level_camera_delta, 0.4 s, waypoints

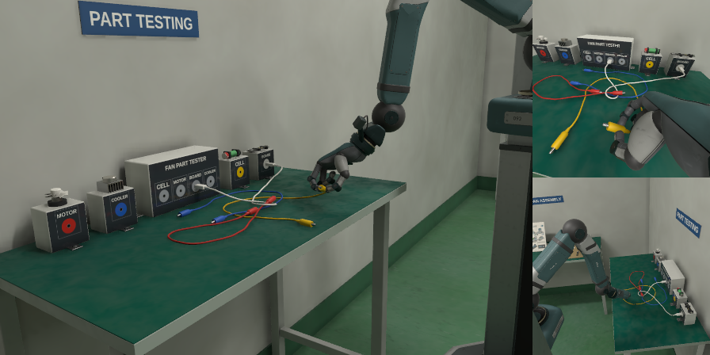R 124 307 1083, -33 81 -49, -69 15 71, 1, tips 17 35 106, 21 57 108, 6 45 62. Base. Camera 1148, -1 24 97, 100 3 0

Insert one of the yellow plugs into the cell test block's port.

R464453553474542485499t503508496i499493497m500500501 B500500500
